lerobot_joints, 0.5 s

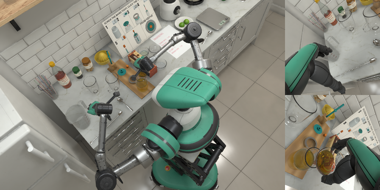R joints 130 41 -95 125 -99 103 -99, 422 -121 1094, -4 -27 -96, 99 -14 0, 76, tips 16 1 125, 24 93 125, 6 91 125, -10 42 56, -22 42 51. L joints 89 76 -42 130 84 -98 49, 409 256 1136, 0 0 -100, -100 0 0, 96, tips 15 12 123, 21 -106 124, 4 -106 125, -13 -107 122, -28 -104 102. Torso joints 231. Base. Camera -217 461 2229, 40 -33 -85, -78 -62 -12
{"right_j1.pos": 129.6, "right_j2.pos": 40.9, "right_j3.pos": -94.8, "right_j4.pos": 124.7, "right_j5.pos": -99.4, "right_j6.pos": 103.0, "right_j7.pos": -98.8, "right_grip.pos": 80, "right_thumb_x.pos": 15.8, "right_thumb_y.pos": 0.8, "right_thumb_z.pos": 124.5, "right_index_x.pos": 23.7, "right_index_y.pos": 92.8, "right_index_z.pos": 125.3, "right_middle_x.pos": 6.3, "right_middle_y.pos": 91.5, "right_middle_z.pos": 125.3, "right_ring_x.pos": -10.0, "right_ring_y.pos": 42.0, "right_ring_z.pos": 56.4, "right_little_x.pos": -21.7, "right_little_y.pos": 41.5, "right_little_z.pos": 51.3, "left_j1.pos": 88.8, "left_j2.pos": 75.6, "left_j3.pos": -42.3, "left_j4.pos": 130.0, "left_j5.pos": 83.5, "left_j6.pos": -98.5, "left_j7.pos": 49.5, "left_grip.pos": 100, "left_thumb_x.pos": 15.1, "left_thumb_y.pos": 12.0, "left_thumb_z.pos": 123.1, "left_index_x.pos": 21.1, "left_index_y.pos": -105.7, "left_index_z.pos": 124.2, "left_middle_x.pos": 4.0, "left_middle_y.pos": -106.2, "left_middle_z.pos": 125.3, "left_ring_x.pos": -12.5, "left_ring_y.pos": -106.9, "left_ring_z.pos": 121.5, "left_little_x.pos": -28.1, "left_little_y.pos": -104.4, "left_little_z.pos": 102.2, "t1.pos": 231.5, "forward.pos": 0.0, "left.pos": 0.0, "turn_left.pos": 0.0}

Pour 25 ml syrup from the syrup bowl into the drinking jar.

{"right_j1.pos": 134.5, "right_j2.pos": 34.7, "right_j3.pos": -100.4, "right_j4.pos": 121.7, "right_j5.pos": -97.1, "right_j6.pos": 104.5, "right_j7.pos": -99.9, "right_grip.pos": 64, "right_thumb_x.pos": 16.9, "right_thumb_y.pos": 21.7, "right_thumb_z.pos": 124.7, "right_index_x.pos": 22.9, "right_index_y.pos": 80.2, "right_index_z.pos": 125.4, "right_middle_x.pos": 5.3, "right_middle_y.pos": 81.5, "right_middle_z.pos": 124.3, "right_ring_x.pos": -10.1, "right_ring_y.pos": 42.6, "right_ring_z.pos": 55.8, "right_little_x.pos": -21.2, "right_little_y.pos": 41.1, "right_little_z.pos": 51.6, "left_j1.pos": 88.7, "left_j2.pos": 75.7, "left_j3.pos": -42.4, "left_j4.pos": 130.1, "left_j5.pos": 83.6, "left_j6.pos": -98.3, "left_j7.pos": 49.5, "left_grip.pos": 100, "left_thumb_x.pos": 15.1, "left_thumb_y.pos": 12.0, "left_thumb_z.pos": 123.1, "left_index_x.pos": 21.1, "left_index_y.pos": -105.7, "left_index_z.pos": 124.2, "left_middle_x.pos": 4.0, "left_middle_y.pos": -106.2, "left_middle_z.pos": 125.3, "left_ring_x.pos": -12.5, "left_ring_y.pos": -106.9, "left_ring_z.pos": 121.5, "left_little_x.pos": -28.1, "left_little_y.pos": -104.4, "left_little_z.pos": 102.2, "t1.pos": 231.8, "forward.pos": 0.1, "left.pos": 0.2, "turn_left.pos": 0.0}
